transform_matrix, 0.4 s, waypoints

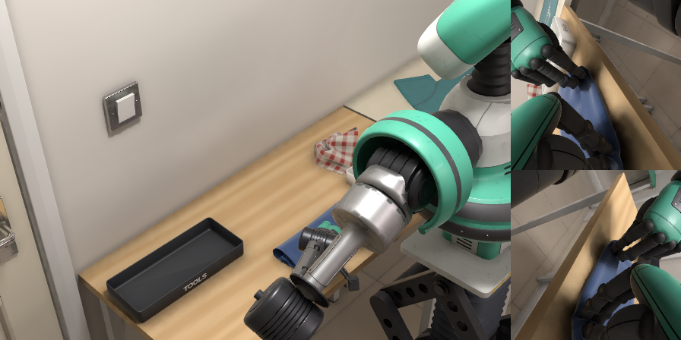R 266 -20 30, 46 2 -89, -1 100 2, 0, tips 16 40 125, 25 52 125, 7 52 127, -10 43 56, -22 42 51. L 271 125 33, 47 0 -88, 0 100 0, 0, tips 14 -37 125, 23 -48 125, 7 -50 126, -10 -43 56, -22 -42 51. Base. Camera -501 1024 1227, 58 -53 -62, -69 -72 -3
right matrix: -0.887 -0.006 0.461 0.266 0.001 1.000 0.016 -0.020 -0.461 0.015 -0.887 0.030; gripper: 0.000; thumb: 0.016 0.040 0.125; index: 0.025 0.052 0.125; middle: 0.007 0.052 0.127; ring: -0.010 0.043 0.056; little: -0.022 0.042 0.051
left matrix: -0.881 -0.003 0.473 0.271 -0.003 1.000 0.000 0.125 -0.473 -0.001 -0.881 0.033; gripper: 0.000; thumb: 0.014 -0.037 0.125; index: 0.023 -0.048 0.125; middle: 0.007 -0.050 0.126; ring: -0.010 -0.043 0.056; little: -0.022 -0.042 0.051
base: 0.000 0.000 0.000

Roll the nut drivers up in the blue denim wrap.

right matrix: -0.887 -0.006 0.461 0.266 0.001 1.000 0.015 -0.020 -0.461 0.014 -0.887 0.031; gripper: 0.009; thumb: 0.015 0.032 0.123; index: 0.024 0.063 0.125; middle: 0.006 0.063 0.125; ring: -0.010 0.042 0.061; little: -0.021 0.040 0.056
left matrix: -0.882 -0.004 0.472 0.271 -0.002 1.000 0.005 0.126 -0.472 0.003 -0.882 0.034; gripper: 0.008; thumb: 0.015 -0.032 0.124; index: 0.024 -0.062 0.126; middle: 0.006 -0.062 0.125; ring: -0.010 -0.041 0.063; little: -0.021 -0.040 0.056
base: 0.000 -0.001 0.000
